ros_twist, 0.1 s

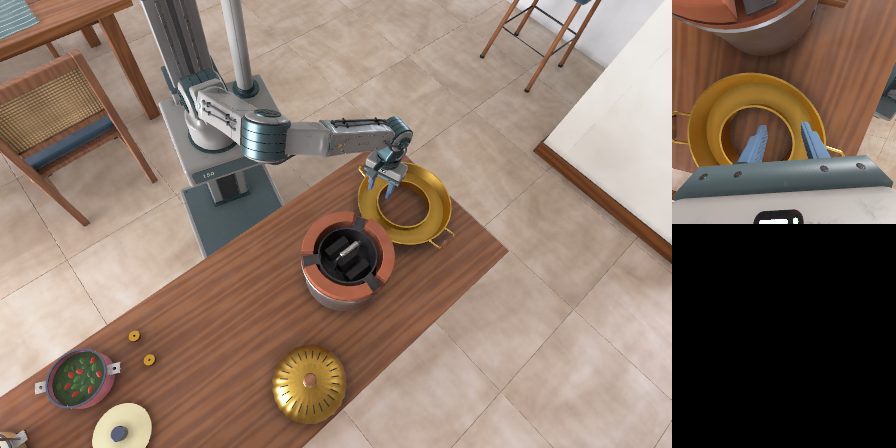R 447 380 124, 12 -8 -99, -84 -53 -6, 48. Base. Camera 924 -79 1143, -37 25 -89, 43 90 7

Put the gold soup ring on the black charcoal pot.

twist: {linear: {x: -0.085, y: 0.088, z: -0.104}, angular: {x: 0.14, y: 0.29, z: 0.23}}
gripper: {position: 0.048}
cmd_vel: {linear: {x: 0.000, y: 0.000}, angular: {z: 0.00}}
